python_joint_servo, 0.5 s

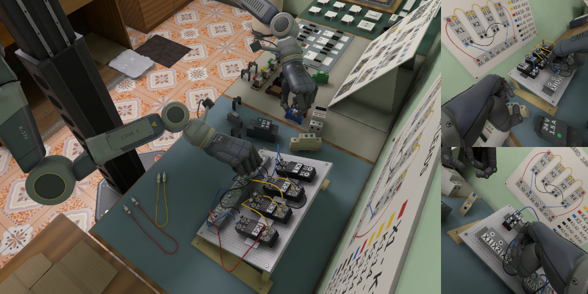R joints 15 35 -80 85 -23 -58 63, 549 43 73, 46 1 -89, 86 24 44, 0, tips 18 39 102, 20 51 104, 6 44 66, -10 42 60, -21 41 54. L joints 68 66 -97 79 113 -35 -41, 559 237 117, 15 -37 -92, -81 48 -32, 9, tips 18 -30 107, 18 -64 108, 6 -44 74, -10 -40 66, -21 -39 60. Torso joints 613. Base. Camera 746 -315 734, -37 46 -80, 82 58 -5
right.servo_j([0.270, 0.606, -1.389, 1.477, -0.405, -1.017, 1.107])
right.gripper.move(0.000)
right.move_thumb(0.018, 0.039, 0.102)
right.move_index(0.020, 0.051, 0.104)
right.move_middle(0.006, 0.044, 0.066)
right.move_ring(-0.010, 0.042, 0.060)
right.move_little(-0.021, 0.041, 0.054)
left.servo_j([1.184, 1.158, -1.693, 1.384, 1.978, -0.603, -0.714])
left.gripper.move(0.009)
left.move_thumb(0.018, -0.030, 0.107)
left.move_index(0.018, -0.064, 0.108)
left.move_middle(0.006, -0.044, 0.074)
left.move_ring(-0.010, -0.040, 0.066)
left.move_little(-0.021, -0.039, 0.060)
torso.move(0.613)
base.move(0.000, 0.000, 0.000)

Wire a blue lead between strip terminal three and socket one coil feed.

right.servo_j([0.254, 0.612, -1.377, 1.469, -0.380, -1.041, 1.091])
right.move_thumb(0.017, 0.042, 0.104)
right.move_index(0.020, 0.045, 0.105)
right.move_middle(0.006, 0.043, 0.069)
right.move_ring(-0.010, 0.041, 0.062)
right.move_little(-0.021, 0.040, 0.055)
left.servo_j([1.181, 1.160, -1.691, 1.381, 1.979, -0.605, -0.713])
left.move_thumb(0.018, -0.029, 0.107)
left.move_index(0.017, -0.065, 0.108)
torso.move(0.612)
